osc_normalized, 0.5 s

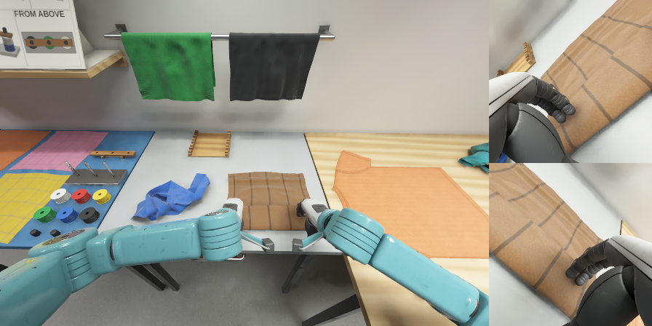R 428 -167 791, 2 0 -100, 100 -1 2, 69, tips 15 5 124, 21 89 125, 4 89 125. L 430 25 791, 2 0 -100, -100 0 -2, 69, tips 15 -5 124, 21 -89 125, 4 -89 125. Base. Head 0 45. Camera 180 0 1290, 71 0 -71, 0 -100 0

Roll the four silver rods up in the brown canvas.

[0.100, -0.001, -0.009, 0.000, 0.000, 0.000, -0.45, 0.000, 0.000, 0.000, 0.000, 0.000, 0.000, 0.000, 0.000, 0.000, 0.094, -0.002, -0.009, 0.000, 0.000, 0.000, -0.44, 0.000, 0.000, 0.000, 0.000, 0.000, 0.000, 0.000, 0.007, -0.001, 0.000, 0.000, 0.000, 0.000, 0.000]
